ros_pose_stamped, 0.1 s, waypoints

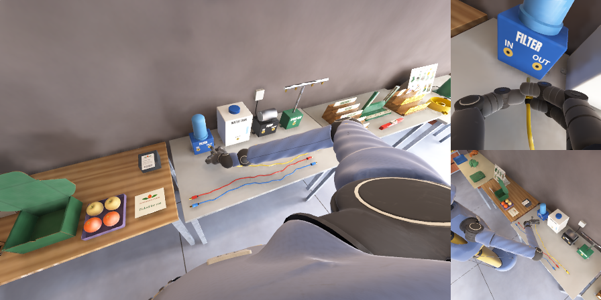R 770 -232 68, 77 5 -64, 25 -94 23, 0, tips 0 -12 159, 15 0 156, -15 18 163. Base. Head -24 49. Camera 125 -38 889, 60 -26 -76, -41 -91 0
pose: {position: {x: 0.7700, y: -0.2321, z: 0.0684}, orientation: {x: 0.890, y: 0.166, z: 0.420, w: 0.052}}
gripper: {position: 0.0000}
thumb: {thumb_x: 0.0000, thumb_y: -0.0121, thumb_z: 0.1586}
index: {index_x: 0.0152, index_y: -0.0001, index_z: 0.1559}
middle: {middle_x: -0.0152, middle_y: 0.0183, middle_z: 0.1630}
base: {forward: 0.0000, left: 0.0000, turn_left: 0.000}
head: {pan: -0.418, tilt: 0.856}

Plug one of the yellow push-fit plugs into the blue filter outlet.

pose: {position: {x: 0.7915, y: -0.2352, z: 0.0594}, orientation: {x: 0.897, y: 0.128, z: 0.417, w: 0.075}}
gripper: {position: 0.0003}
thumb: {thumb_x: 0.0000, thumb_y: 0.0026, thumb_z: 0.1495}
index: {index_x: 0.0152, index_y: -0.0051, index_z: 0.1527}
middle: {middle_x: -0.0152, middle_y: -0.0040, middle_z: 0.1497}
base: {forward: 0.0000, left: 0.0006, turn_left: 0.000}
